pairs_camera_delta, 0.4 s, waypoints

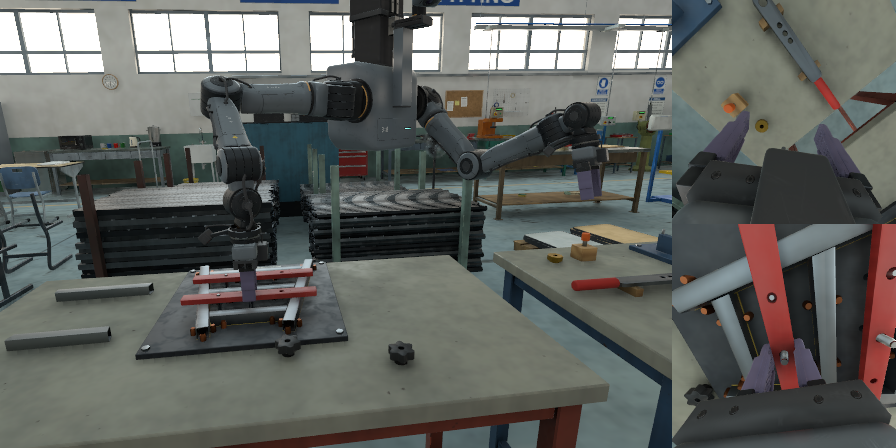R -195 154 886, 2 97 26, -13 -25 96, 30. L 682 -81 1045, 15 99 4, -68 13 -72, 94. Base. Camera 409, -2 -97 -25

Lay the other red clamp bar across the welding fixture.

R: position x=-1 y=+1 z=+0 grip=+15 | L: position x=+0 y=+0 z=+0 | base forward=+0 left=+0 turn_left=+0.0
